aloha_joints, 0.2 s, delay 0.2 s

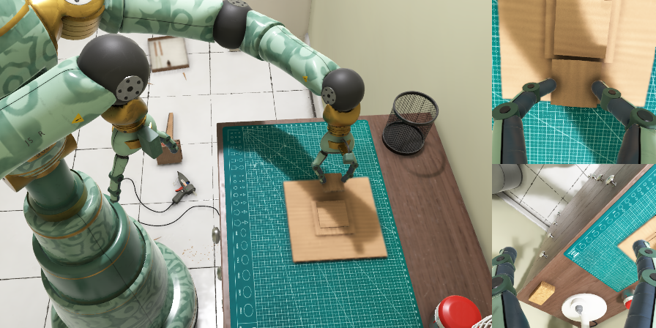R joints 116 13 -87 89 113 -98 -12, 357 33 266, 0 0 -100, 0 100 0, 83, tips 0 -50 96, 0 49 97. L joints 58 54 -48 72 -101 80 -125, 482 316 53, 24 -24 -94, -70 -72 1, 26, tips 0 18 96, 0 -18 96. Torso joints 468. Camera 678 -136 763, -38 43 -82, 75 66 0
[1.012, 0.938, -0.829, 1.261, -1.769, 1.393, -2.178, 0.31, 0.000, 0.018, 0.096, 0.000, -0.018, 0.096, 2.024, 0.231, -1.523, 1.554, 1.972, -1.715, -0.211, 1.00, 0.000, -0.050, 0.096, 0.000, 0.049, 0.097, 0.468]

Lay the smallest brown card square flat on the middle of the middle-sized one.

[1.068, 0.776, -0.879, 1.115, -1.842, 1.357, -2.183, 0.13, 0.000, 0.015, 0.095, 0.000, -0.014, 0.096, 2.025, 0.230, -1.522, 1.555, 1.973, -1.714, -0.208, 1.00, 0.000, -0.049, 0.096, 0.000, 0.049, 0.097, 0.468]
